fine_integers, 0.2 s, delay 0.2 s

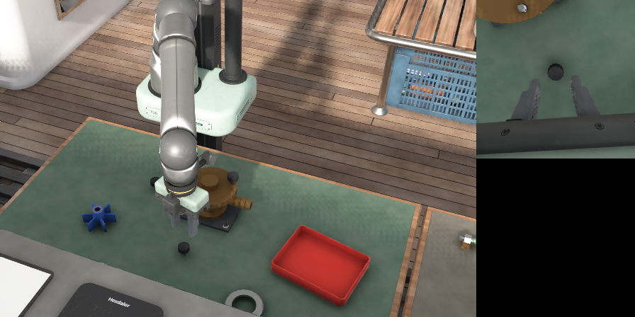R 613 308 89, 0 0 -100, 24 97 0, 38. Camera 1408 740 1081, -70 -27 -66, -37 93 1
61288,30841,8875,-3726,-31172,-12,3801

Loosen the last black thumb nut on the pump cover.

54755,32634,14867,-16072,-26987,-50,3801
